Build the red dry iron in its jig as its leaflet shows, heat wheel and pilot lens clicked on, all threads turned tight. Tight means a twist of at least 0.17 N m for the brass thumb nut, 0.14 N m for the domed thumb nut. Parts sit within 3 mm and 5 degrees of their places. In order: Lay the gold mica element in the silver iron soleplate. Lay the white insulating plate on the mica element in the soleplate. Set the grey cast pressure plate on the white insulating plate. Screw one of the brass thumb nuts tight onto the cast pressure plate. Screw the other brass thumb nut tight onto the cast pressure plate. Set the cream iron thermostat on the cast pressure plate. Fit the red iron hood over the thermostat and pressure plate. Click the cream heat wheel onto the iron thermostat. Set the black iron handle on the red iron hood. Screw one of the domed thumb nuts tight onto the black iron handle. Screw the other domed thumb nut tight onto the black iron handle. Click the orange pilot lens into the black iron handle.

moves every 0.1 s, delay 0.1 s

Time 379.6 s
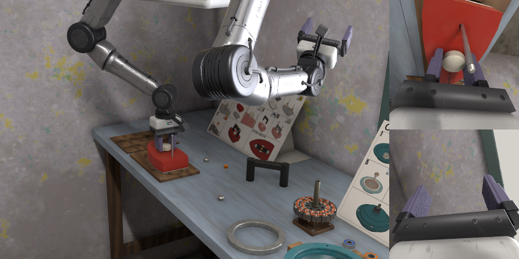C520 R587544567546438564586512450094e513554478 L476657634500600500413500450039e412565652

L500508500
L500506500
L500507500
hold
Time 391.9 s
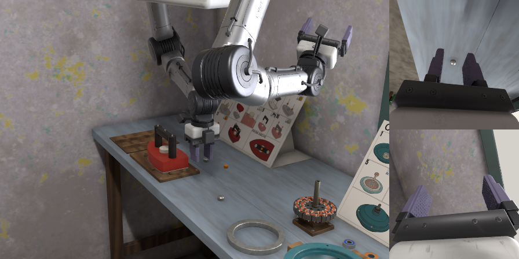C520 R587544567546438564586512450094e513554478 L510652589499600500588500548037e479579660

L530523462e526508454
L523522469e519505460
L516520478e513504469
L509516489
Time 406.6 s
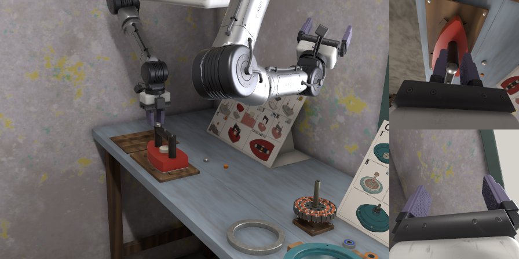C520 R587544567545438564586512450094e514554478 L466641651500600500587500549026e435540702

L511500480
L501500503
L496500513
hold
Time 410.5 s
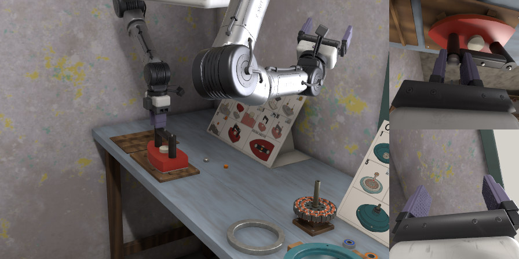C520 R587544567546438564586512450094e514554478 L470641646500600500549500413030e441542702

hold
hold
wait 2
L500489500500500500510
L504480500500498500500
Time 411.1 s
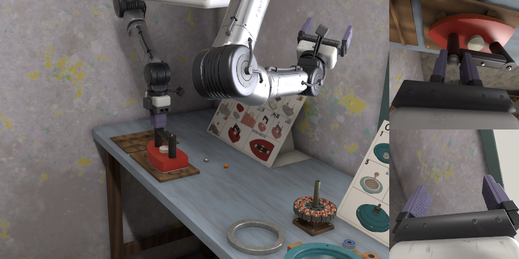C520 R587544567546438564586512450094e514554478 L470641646500600500550500413026e441543702

L521479501500491500500
L540489501500483500500
L551509499500480500500
L549529499500480500500
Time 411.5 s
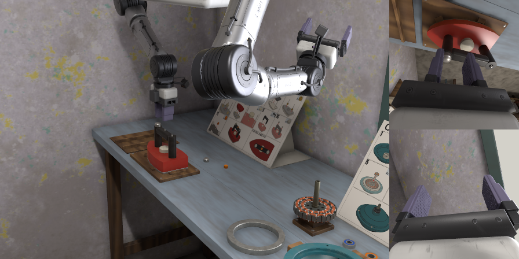C520 R587544567546438564586512450094e514554478 L478634647500600500560500420036e443541704

L547539499500481500500
L546540500500481500500
L543538500500482500500
L538535499500484500500
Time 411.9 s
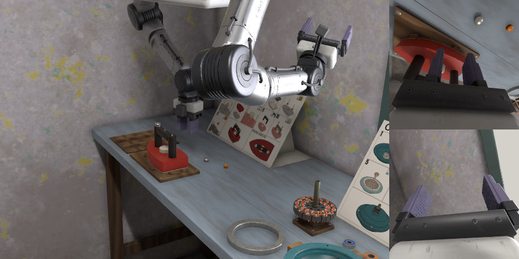C520 R587544567546438564586512450094e513554478 L500650646500600500582501443036e460556695

L529530499500488500500
L521525500500492499500
L511518501500496499500
L503512501500498500500
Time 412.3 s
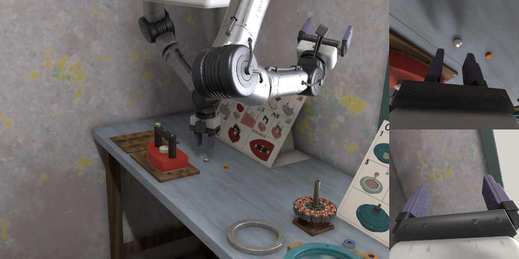C520 R587543567546438564586512450094e513554478 L512662646500600500590500457036e467563688

L500506500
L500502500
hold
hold
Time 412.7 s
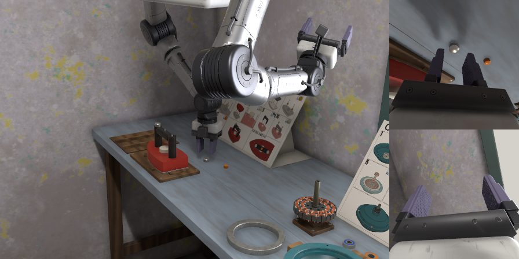C520 R587544567546438564586512450094e514554478 L512665646500600500590500457036e468564687

L500507501
L500515501
L500518499
L500517499
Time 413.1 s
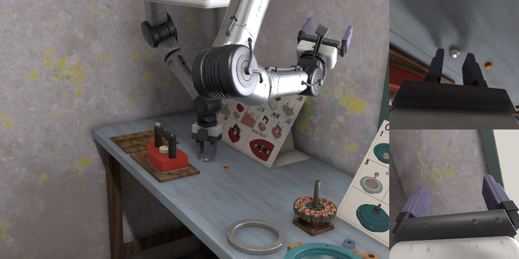C520 R587544567546438564586512450094e514554478 L512669646500600500591500458036e469565686

L500513500
L500508500
L500504500
hold
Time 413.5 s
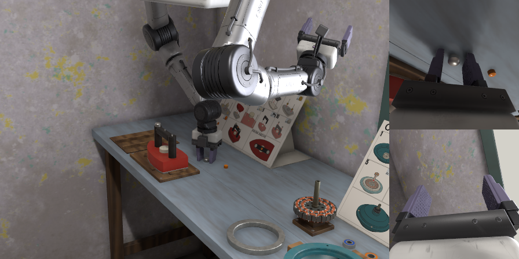C520 R587544567546438564586512450094e513554478 L512674646500600500590500457036e470567682

hold
hold
L500500500500500500476
hold
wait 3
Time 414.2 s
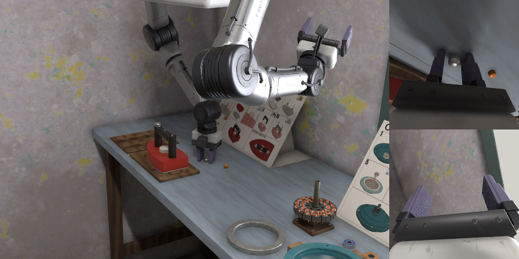C520 R587544567546438564586512450094e514554478 L512674646500600500590500457028e470567682

hold
hold
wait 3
L499490500
L497478498500499500500
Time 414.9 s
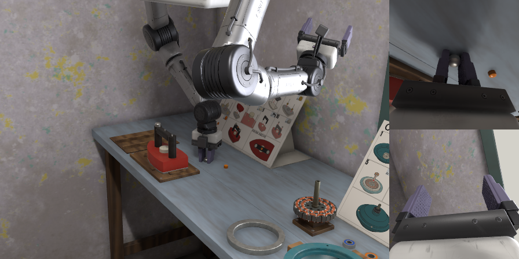C520 R587544567546438564586512450094e514554478 L512674646500600500590500457020e470567683

L488465492500496500500
L479457483500493500500
L472454477500491500500
L470454475500490500500
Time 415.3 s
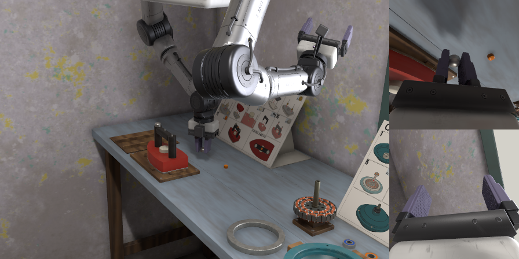C520 R587544567545438564586512450094e514554478 L507661643500600500593500462020e463563688

L469454474500490500500
L469456474500490500500
L468463474500490500500
L469472474500490501500e477499495
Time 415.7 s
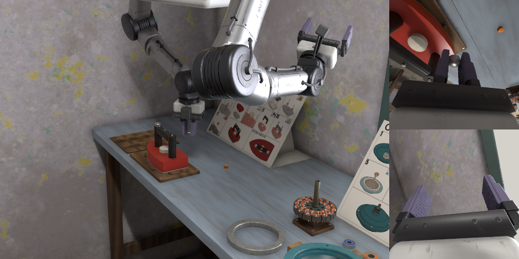C520 R587544567545438564586511450094e514554478 L495642632500600500597500476020e449559690

L473487478500491501500e483502492
L480500483500493500500
L488507490
L495509496
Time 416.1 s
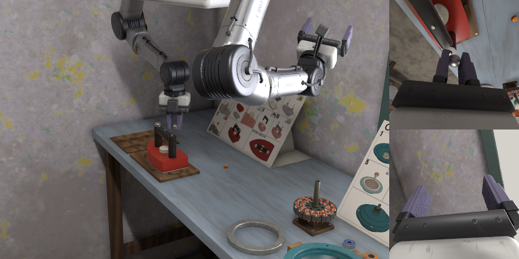C520 R587544567545438564586512450094e514554478 L483635623500600500599500489020e441560686

L500506500
hold
hold
hold
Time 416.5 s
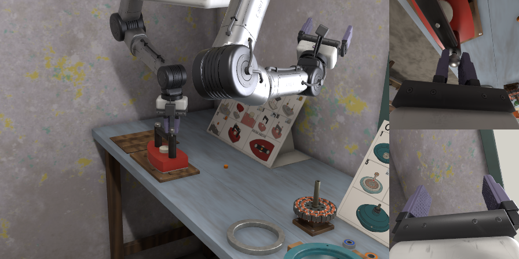C520 R587544567546438564586512450094e514554478 L482637623500600500599500489020e441561686

L500502500
L500504500
L500506500
L500505500
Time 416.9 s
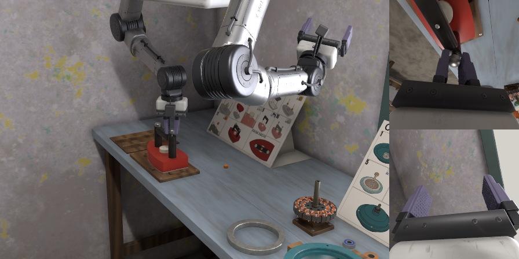C520 R587544567546438564586512450094e513554478 L483639623500600500599500489020e441561685

L500505500
L500504500
L500503500
L500502500
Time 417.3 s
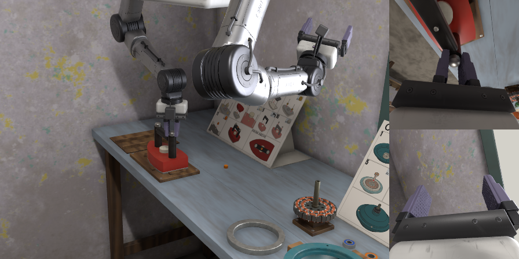C520 R587544567546438564586512450094e513554478 L483640623500600500599500489020e441561685

hold
hold
L500500500
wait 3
L500500500500500500510
L500500500500500500506
hold
hold
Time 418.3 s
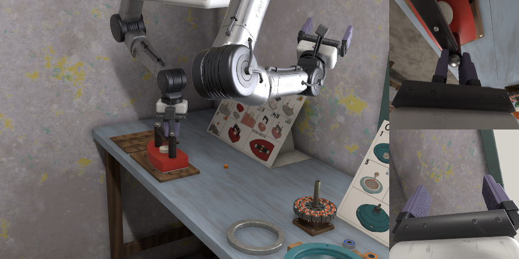C520 R587544567546438564586512450094e514554478 L482640623500600500599500489030e441561685

hold
hold
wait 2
L496501491
L493502483
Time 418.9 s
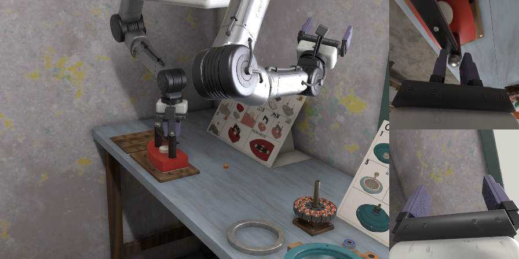C520 R587544567546438564586512450094e514554478 L482640623500600500599500489026e441562684

L499502484
L507501496
L510501518
L507500535
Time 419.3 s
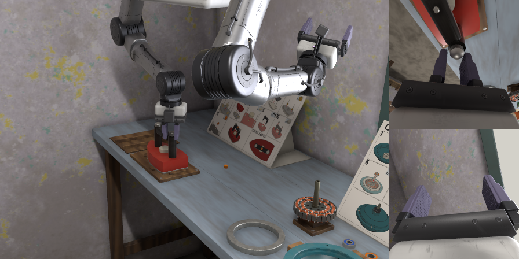C520 R587544567546438564586512450094e514554478 L482641618500600500599500489026e442564682

L500500531
L493500512
L490500483
L494500466
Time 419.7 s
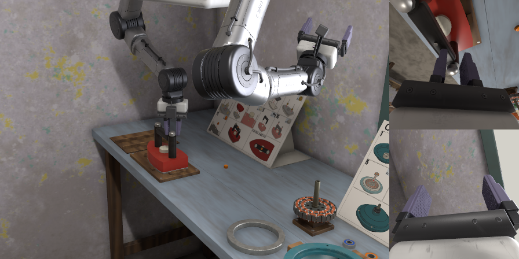C520 R587544567545438564586512450094e513554478 L482641627500600500599500489026e440559687

L500500469
L507500488
L510500518
L507500536
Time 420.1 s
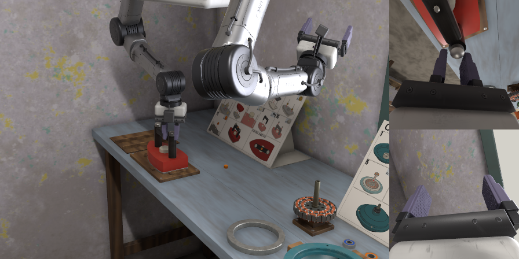C520 R587544567546438564586512450094e514554478 L482641618500600500599500489026e442564681

L500500531
L492500511
L489500482
L493500465
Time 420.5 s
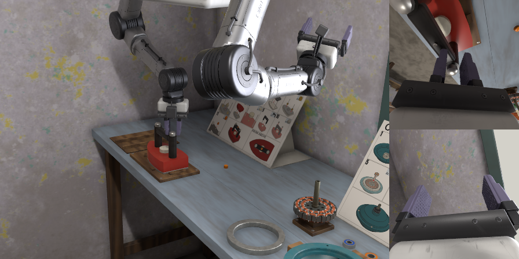C520 R587544567545438564586512450094e513554478 L483641628500600500599500489026e440559687

L499500468
L506500488e511507495
L510500518
L508500535
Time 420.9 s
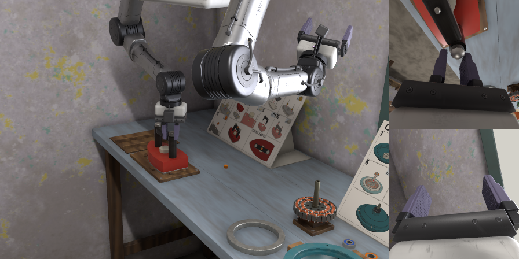C520 R587544567546438564586512450094e514554478 L482641618500600500599500489026e442564682

L499500530
L493500511
L490500483
L493500465
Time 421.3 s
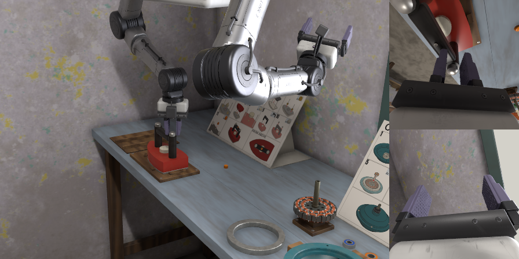C520 R587544567545438564586512450094e514554478 L482641628500600500599500489026e440559687

L499500469
L506500488
L510500517
L507500535
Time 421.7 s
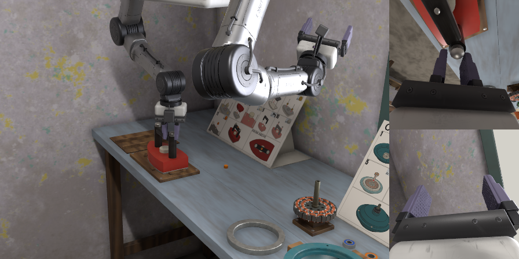C520 R587544567546438564586512450094e514554478 L482641618500600500599500489026e442564682

L500500530
L493500512
L489500482
L492500465
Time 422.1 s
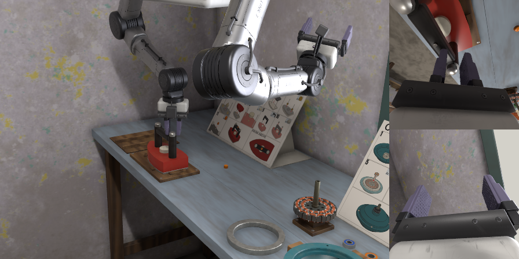C520 R587544567545438564586512450094e514554478 L482641627500600501599500489027e439560686

L499500468
L506500487
L510500517
L507500535
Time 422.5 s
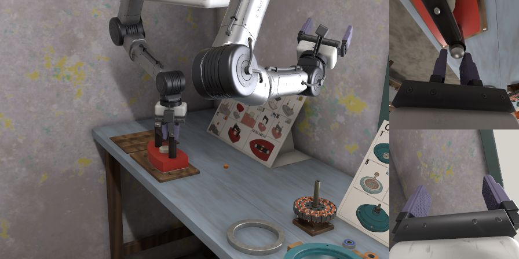C520 R587544567546438564586512450094e514554478 L483641618500600500599500489027e441563682

L500500531
L493500511
L489500482e498505493
L492500465e504516483
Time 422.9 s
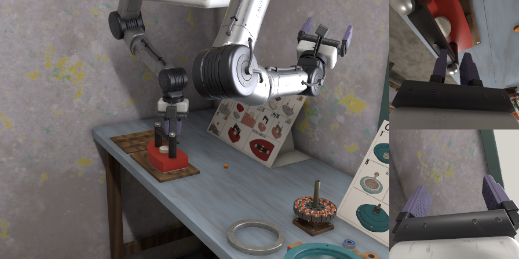C520 R587544567545438564586512450094e514554478 L483641628500600501599500489026e439559687

L499500469
L506500487
L510500517
L508500535
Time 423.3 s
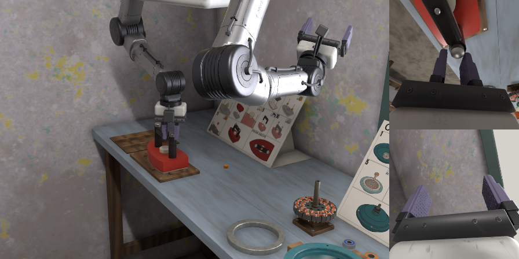C520 R587544567546438564586512450094e514554478 L482641618500600500599500489026e442564682

L503500531
L499500514
L497500501
hold
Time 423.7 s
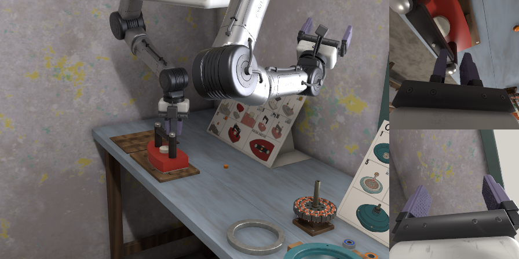C520 R587544567546438564586512450094e514554478 L483641628500600500599500489026e440559687

hold
hold
L497500500
L494500497
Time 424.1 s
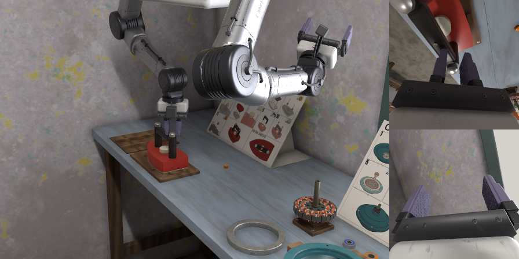C520 R587544567546438564586512450094e514554478 L483641628500600500599500489026e440559687

L493500481
L494500465
L499500468
L506501487
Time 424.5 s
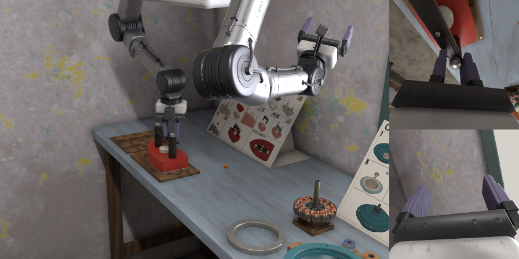C520 R587543567545438564586512450094e513554478 L482641622501600501599500489027e440562683

L510501517
L508500535
L500499531
L493500513
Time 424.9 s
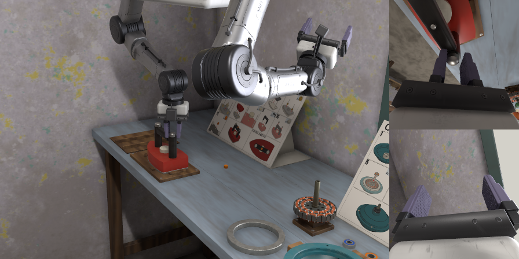C520 R587544567546438564586512450094e513554478 L484641626500600500599500489026e440560687

L489500482
L493500464
L499500467
L506501488
